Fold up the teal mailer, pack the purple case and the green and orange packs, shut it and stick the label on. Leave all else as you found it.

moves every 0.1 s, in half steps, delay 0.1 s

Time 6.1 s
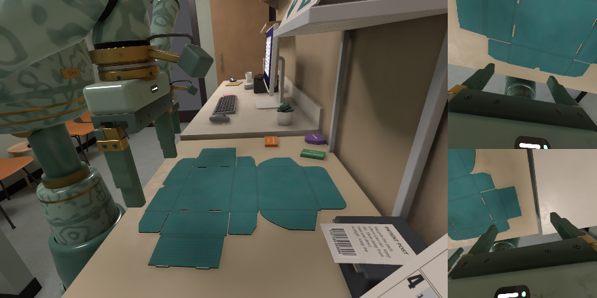C525 R472538315500600500489500401110e402500306 L454560403500600500489500401110e457450449

Re504506485 Le503500500
R500498500e505512484 Le505502504
Re508514483 Le504502505
Re509516482 Le505502506
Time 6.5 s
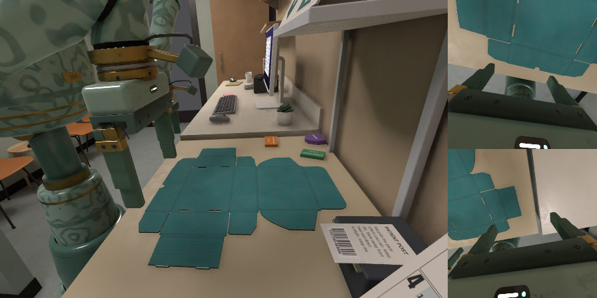C525 R472538314501600500489500401110e402501303 L454560403500600500489500401110e458450450

Re510518480 L499498502e505504506
Re511520478 Le504506508
Re513520477 Le504506508
Re514518475 Le504508508
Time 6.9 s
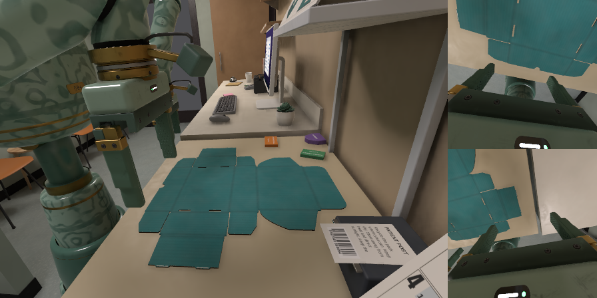C525 R472538314501600500489500401110e404505299 L454560403500600500489500401110e459451451

Re514518475 Le502508507
Re515516477 Le502508507
Re514516478 Le502508507
R500498500e514514478 Le501508508
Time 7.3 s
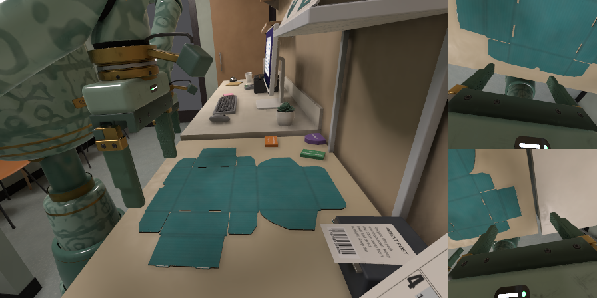C525 R472538314501600500489500401110e407509294 L454560403500600500489500401110e459452453

Re513514480 Le500508507
Re512512481 Le501508506
R499500502e511510486 Le501508506
Re507506490 L500502500e500506503
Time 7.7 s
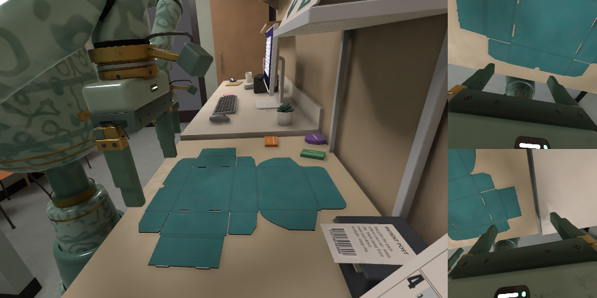C525 R472538314501600500489500401110e410512290 L454560403500600500489500401110e459454454

Re505506494 Le500506503
R500502500
R500502500
hold
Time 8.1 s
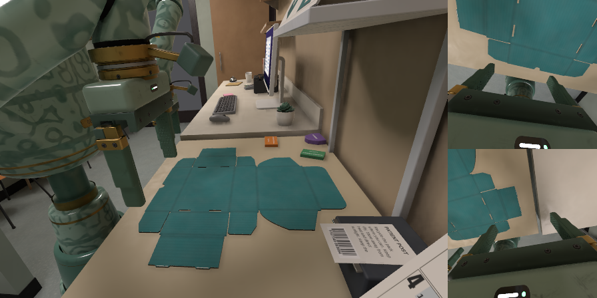C525 R472538314500600500489500401110e411513289 L454560403500600500489500401110e459455455

hold
hold
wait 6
R500498500e503500492 L499498502e499500502
Re506502489 Le499502504
